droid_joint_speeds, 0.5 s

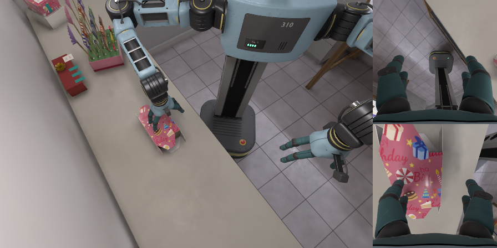R joints 75 90 -84 126 -92 83 84, 347 -341 949, -5 5 -100, -67 74 7, 112, tips 19 -66 131, 19 66 131, -19 66 131, -19 -66 131. L joints 106 29 -90 83 -77 99 -35, 509 114 1120, 0 0 -100, 0 -100 0, 112, tips 19 66 131, 19 -66 131, -19 -66 131, -19 66 131. Torso joints 730. Base. Camera 718 -192 1680, -43 -8 -90, -14 99 -2

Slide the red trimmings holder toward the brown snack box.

[0.12, 0.11, 0.20, -0.12, 0.12, 0.49, -0.24, 0.18, 0.000, 0.015, 0.002, 0.000, -0.019, 0.003, 0.000, -0.020, 0.003, 0.000, 0.021, 0.003, 0.00, 0.00, 0.00, 0.00, 0.00, 0.00, 0.00, 0.00, 0.000, 0.000, 0.000, 0.000, 0.000, 0.000, 0.000, 0.000, 0.000, 0.000, 0.000, 0.000, 0.000, 0.000, 0.000, 0.000]
